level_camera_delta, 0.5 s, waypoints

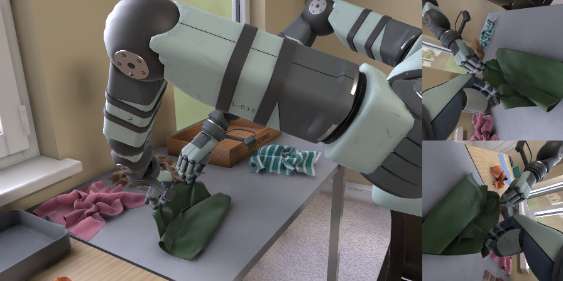R -64 405 885, -26 95 17, -66 -5 -75, 0, tips 13 37 102, 17 48 105, 4 47 104, -11 44 102. L -135 403 751, -24 96 17, -42 6 -90, 0, tips 12 -40 102, 18 -49 106, 3 -45 104, -11 -42 102. Base. Camera 1223, -1 33 94, 100 4 0

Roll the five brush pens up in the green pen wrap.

R500500500t502515493i501489495m500496498r500500500 Lt502496499i499508497m501501500r500500500 B500500500
